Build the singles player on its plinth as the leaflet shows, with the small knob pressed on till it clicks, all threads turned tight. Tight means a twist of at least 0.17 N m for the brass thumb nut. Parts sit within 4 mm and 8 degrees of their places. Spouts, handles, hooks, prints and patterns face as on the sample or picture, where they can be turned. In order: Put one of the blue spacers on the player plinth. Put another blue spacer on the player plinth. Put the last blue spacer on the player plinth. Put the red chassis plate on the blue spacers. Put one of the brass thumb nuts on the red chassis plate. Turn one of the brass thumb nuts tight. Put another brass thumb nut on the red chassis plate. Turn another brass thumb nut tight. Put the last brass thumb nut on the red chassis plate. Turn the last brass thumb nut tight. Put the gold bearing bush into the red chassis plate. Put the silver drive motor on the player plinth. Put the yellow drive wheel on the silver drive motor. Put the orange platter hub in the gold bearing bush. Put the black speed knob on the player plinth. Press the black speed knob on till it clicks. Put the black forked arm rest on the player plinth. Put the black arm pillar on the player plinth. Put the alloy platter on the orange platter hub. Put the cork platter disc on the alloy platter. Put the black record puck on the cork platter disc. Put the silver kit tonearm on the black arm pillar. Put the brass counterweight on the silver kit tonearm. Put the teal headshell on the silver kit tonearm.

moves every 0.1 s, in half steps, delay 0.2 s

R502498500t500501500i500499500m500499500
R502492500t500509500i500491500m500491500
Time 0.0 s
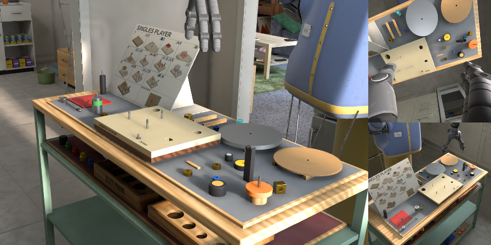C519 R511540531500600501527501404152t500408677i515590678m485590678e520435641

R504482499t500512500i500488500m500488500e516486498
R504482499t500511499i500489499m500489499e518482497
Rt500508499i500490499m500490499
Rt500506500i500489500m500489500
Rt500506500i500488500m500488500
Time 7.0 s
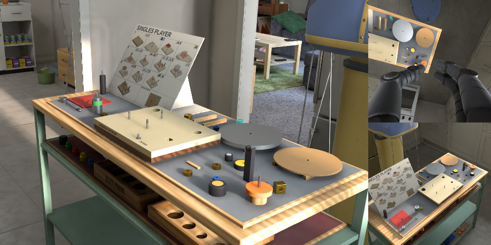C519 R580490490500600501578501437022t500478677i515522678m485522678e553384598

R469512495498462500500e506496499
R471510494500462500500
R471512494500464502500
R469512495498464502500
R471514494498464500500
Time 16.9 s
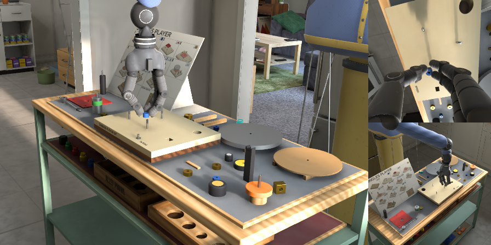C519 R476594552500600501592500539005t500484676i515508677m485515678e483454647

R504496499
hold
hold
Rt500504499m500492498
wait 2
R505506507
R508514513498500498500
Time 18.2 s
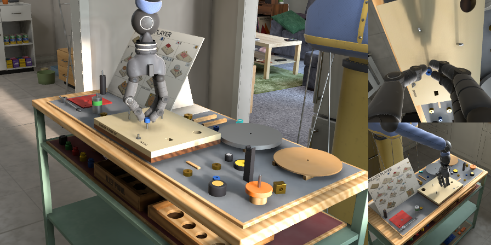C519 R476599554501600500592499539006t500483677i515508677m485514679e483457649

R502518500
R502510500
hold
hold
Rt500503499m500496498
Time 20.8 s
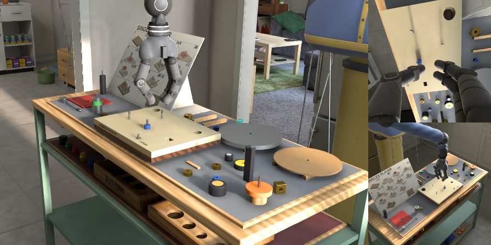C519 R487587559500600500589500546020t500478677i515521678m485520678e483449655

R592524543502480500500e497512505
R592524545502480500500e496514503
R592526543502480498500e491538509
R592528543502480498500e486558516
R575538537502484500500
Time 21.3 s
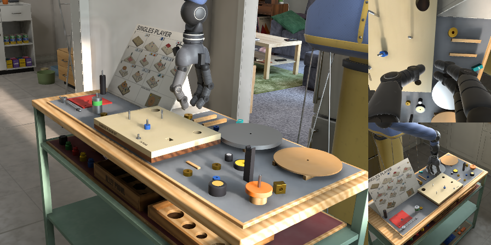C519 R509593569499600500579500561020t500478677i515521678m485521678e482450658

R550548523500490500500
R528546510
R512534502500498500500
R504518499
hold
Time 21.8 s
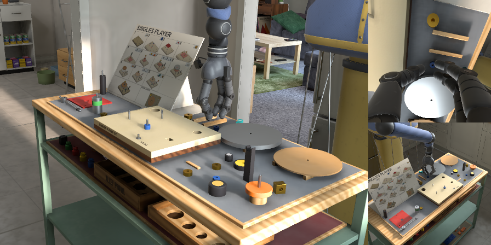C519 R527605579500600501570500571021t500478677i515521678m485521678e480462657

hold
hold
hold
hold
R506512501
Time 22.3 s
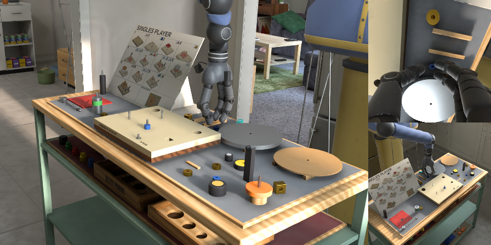C519 R528608579500600501570500572021t500478677i515521678m485521678e480464656

R510526500
R508528501
R504522499500500500500
R504510499
hold
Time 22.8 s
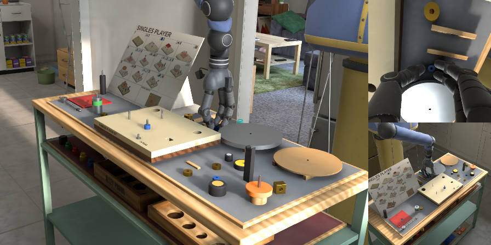C519 R529613579500600501570500572021t500478677i515521678m485521678e480468655

hold
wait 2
Rt500504500i500496500m500496500
Rt500505500i500495500m500495500
Rt500505500m500494500
Rt500506500i500495500m500494500
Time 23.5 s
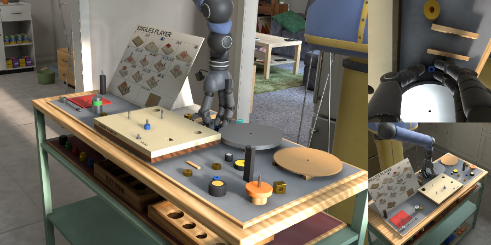C519 R529614579500600501570500572020t500478677i515520678m485520678e480469655

Rt500506500i500495500m500494500
Rt500506499i500495500m500494500
Rt500504499i500495500m500494500
Ri500499499m500498499
Rt500507497i500497498m500497498
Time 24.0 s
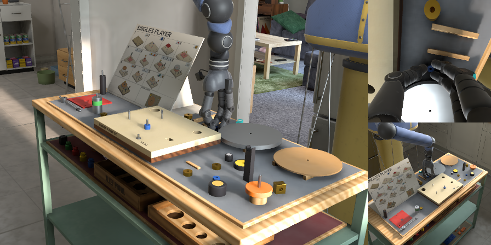C519 R529613579500600500570500572007t500484678i515513678m485512679e480469655

Rm500497498
Rt500507497i500496499m500496498
hold
Rt500506498
hold
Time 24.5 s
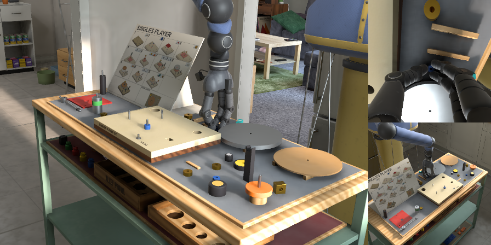C519 R529614579500600500570500572004t500485677i515513678m485511678e480469655

R502496500
R502486500e502488500
R500472500
R483450497
R463436494
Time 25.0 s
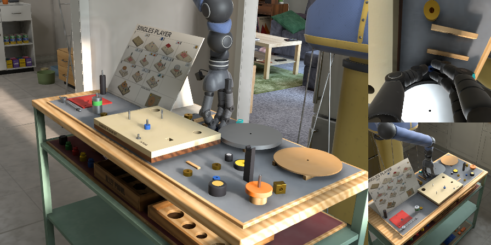C519 R529613579500600501570500572004t500485677i515513678m485511678e480468655

R438438491
R422450490e500466538
R413460489e501470532
R411464487
R409466488
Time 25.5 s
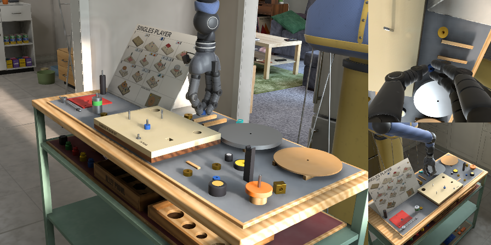C519 R516599577500600500570500572004t500485677i515513678m485511678e480458663

R411468489
R424478492
R440492491i500495498e501496496
R467506495e500504490
R489512496
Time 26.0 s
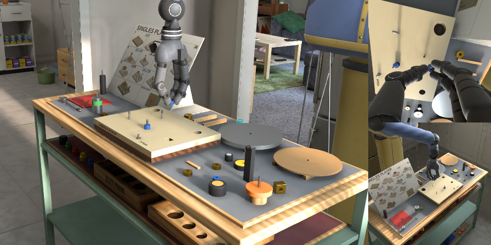C519 R491591574500600501570499572004t500485677i515513678m485511678e481453669

hold
R504500501
hold
hold
hold
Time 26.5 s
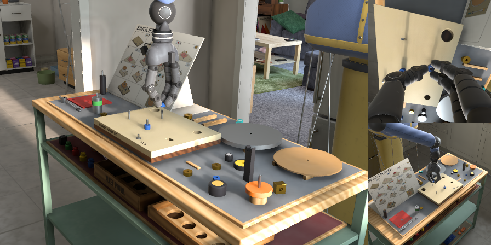C519 R486593573500600501570499572004t500485677i515512678m485511678e481454668

R502508502506500501500
R503520504510500502500
R502524502
R502522500
R502522502
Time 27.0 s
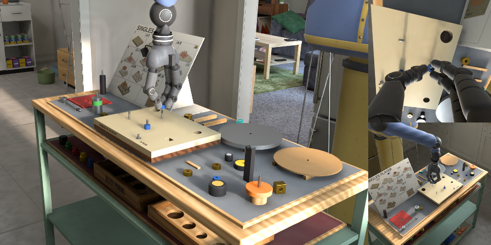C519 R486596574499600505570497572004t500485677i515512678m485511678e481454664

R504522501
R504520499
R504518499
R504510499
hold
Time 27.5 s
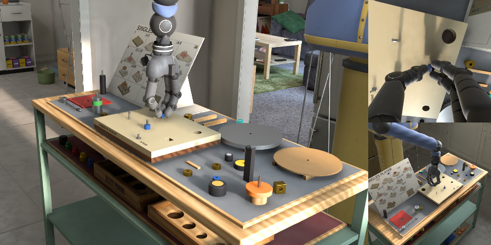C519 R486603574499600505570497572003t500486677i515512678m485510678e480459662

R504502501
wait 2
Rt500502500i500497499m500499500
Rt500499500i500499500m500499500
Rt500498500i500502500m500502500
Rt500497500i500503500m500503500
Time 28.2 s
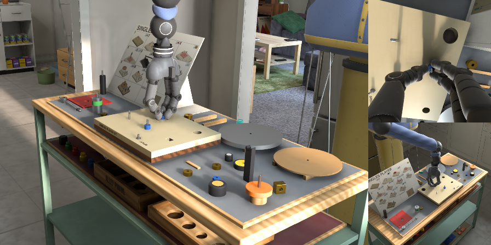C519 R486604574499600505570497572003t500486676i515513678m485510678e480460662

Rt500496500i500504500m500505500
Rt500492500i500508500m500510500
Rt500490501i500508500m500511501
Rt500490502i500504500m500510501
Rt500491502m500507501
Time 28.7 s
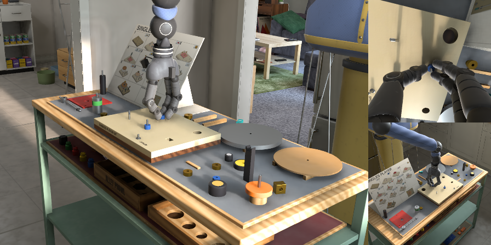C519 R486604574499600505570497572010t500483675i515517678m485515677e480460662

Ri500499500m500505501
Rt500499501i500498499m500501500
Rt500505499i500495498m500495499
R502488500t500511497i500492497m500490497
R504466501t500514496i500490497m500488497
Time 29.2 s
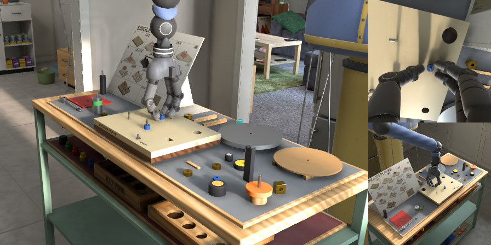C519 R486604574499600505570497572024t500476676i515521678m485524678e480460662

R507442493500496500500t500496502i500504502m500502501e506464499
R515426477500488500500
R522436458500478500500
R528470445500470500500
R531498437500466500500i500501500
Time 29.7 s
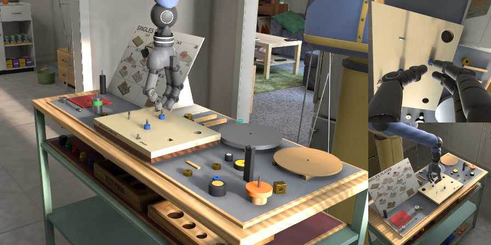C519 R487593572499600505567498575015t500481676i515518678m485518677e481452662

R530506433500464500500
R530506435500464498500e516498431
R534504434500464498500e518498431
R534504434498464500500
R534506434498462500500
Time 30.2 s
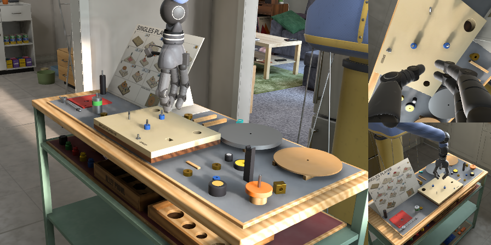C519 R495591555498600504540497592021t500478677i515521678m485521678e485450645

R530506435498464500500
R532506434498464498500
R530506435498464498500
R532504434498464500500e527500437
R534504434498464500500
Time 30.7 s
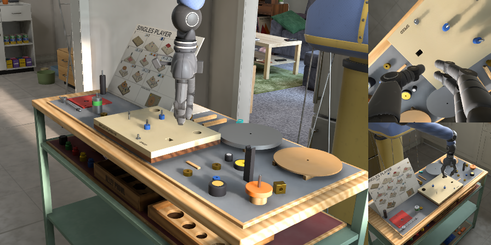C519 R502593539498600503510497599021t500478677i515521678m485521678e490450627

R533506436500464498500
R531508437500464498500
R530506435498464500500
R532506434498464500500
R532506434500464498500
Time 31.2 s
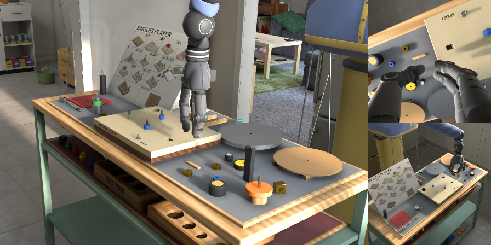C519 R511596519499600502472498596021t500478677i515521678m485521678e499451610

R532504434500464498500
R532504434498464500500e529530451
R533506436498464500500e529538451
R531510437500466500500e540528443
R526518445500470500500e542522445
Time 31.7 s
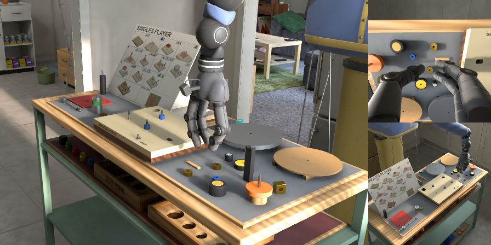C519 R518598503500600502444498583021t500478677i515521678m485521678e508454594

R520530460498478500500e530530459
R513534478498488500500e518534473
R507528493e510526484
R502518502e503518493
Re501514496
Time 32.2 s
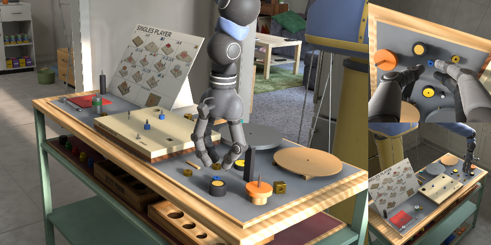C519 R525605488500600501423499564021t500478677i515521678m485521678e517460582

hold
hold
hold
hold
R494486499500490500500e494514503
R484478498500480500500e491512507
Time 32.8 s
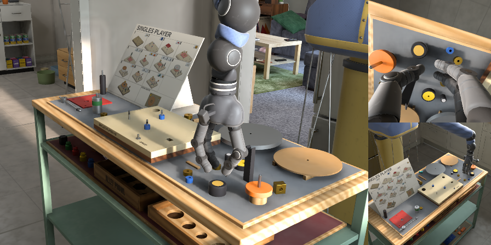C519 R525607489500600501423499564021t500478677i515521678m485521678e517462581

R474480500500474500500e497500505
R471488498500468500500e504496497
R469490497500466500500e500508498
R469492499500466500500e496516501
R467498499500466500500e500514498
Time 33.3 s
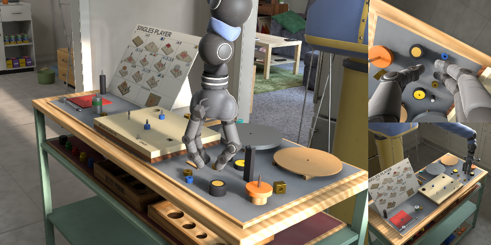C519 R519604488500600501412500548021t500477677i515521678m485521678e516461583

R470502501500466500500e505508493
R476504500500472502500
R484510498500480502500
R492514499500490500500
R498516500500496500500
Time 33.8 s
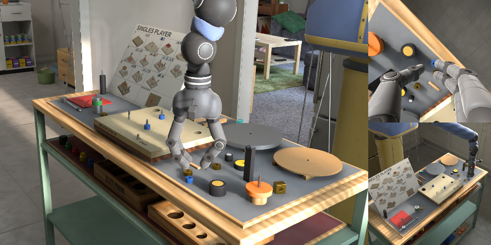C519 R510604488500600501402500519021t500477677i515521678m485521678e515462583

hold
R504502499
hold
hold
R502498502
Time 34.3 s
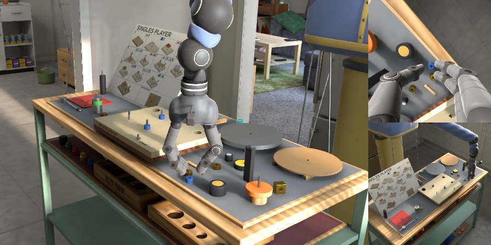C519 R509608488500600501401500514021t500477677i515521678m485521678e516464582

hold
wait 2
R502512502
R503528504
R505530503
R502520502
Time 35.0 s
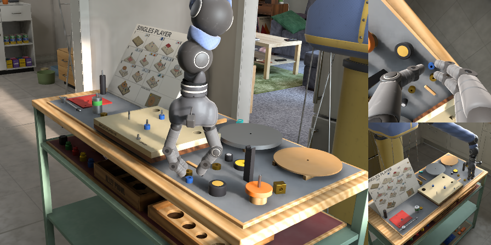C519 R509610488500600501401500514021t500477677i515521678m485521678e516464582

R502508500
hold
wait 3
Rt500504500i500496500m500497500
Rt500505500i500495500m500496500
Rt500505500i500495500m500496500
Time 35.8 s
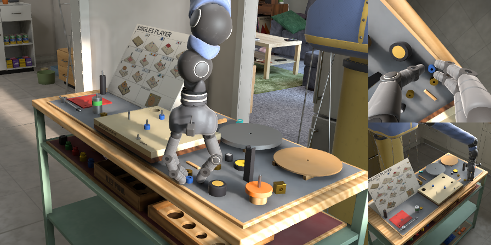C519 R509614488500600501401500514021t500478677i515521678m485521678e516468581

Rt500506500i500495500m500496500
Rt500506499i500495500m500496500
Rt500507499i500495500m500496500
Rt500506499i500495500m500496500
Rt500501500i500499500m500495500
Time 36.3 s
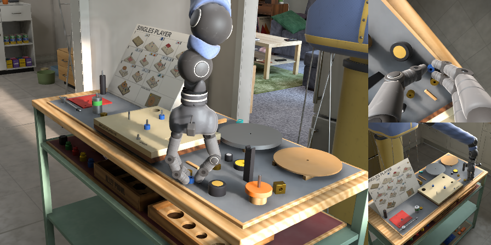C519 R509614488500600501401500514008t500483677i515513678m485515678e516468581

Rt500503498i500498498m500498499
Rt500506497i500496498m500497498
Rm500498498
Rm500497499
hold
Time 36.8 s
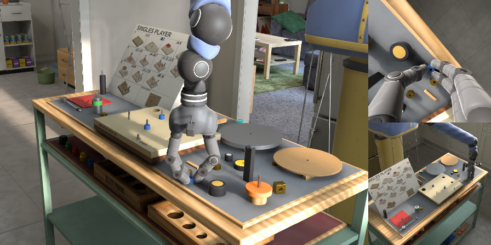C519 R509614488500600501401500514005t500485676i515511678m485513678e516468581

hold
R502496502
R502484502
R501468504
R490448524498502500500
